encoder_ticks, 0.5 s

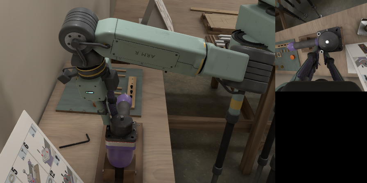R joints -55 114 86 73 54 112 8, 713 125 191, -28 -13 -95, 50 83 -26, 13. Torso joints 580. Camera 898 758 666, -32 -79 -52, -94 34 6
1418,3350,3032,2880,2659,3327,2141,13,580

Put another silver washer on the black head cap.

1444,3374,3040,2817,2649,3358,2166,17,582
